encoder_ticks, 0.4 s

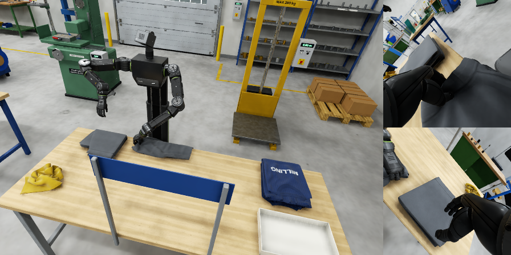R joints 93 64 -107 124 59 -61 59, 458 -221 222, -17 -3 -99, 97 17 -17, 44, tips 13 11 104, 18 67 105, 3 67 105, -11 68 102, -23 69 92. L joints 60 26 -95 69 102 -42 -61, 496 54 14, 0 6 -100, 0 100 6, 4, tips 14 -34 103, 18 -51 106, 4 -51 105, -11 -47 103, -23 -48 92. Torso joints 841. Base. Camera 1716 659 1155, -80 -13 -58, -21 98 7
3108,2780,828,3459,2721,1348,2718,44,13,11,104,18,67,105,3,67,105,-11,68,102,-23,69,92,2727,2344,968,2836,3204,1570,1355,4,14,-34,103,18,-51,106,4,-51,105,-11,-47,103,-23,-48,92,841,0,0,2048

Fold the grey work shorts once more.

3108,2780,828,3461,2721,1347,2719,44,13,11,104,18,68,105,3,68,105,-11,68,102,-23,70,92,2744,2370,974,2877,3204,1556,1373,0,16,-51,95,17,-39,101,4,-46,103,-11,-46,102,-23,-47,92,841,0,0,2048
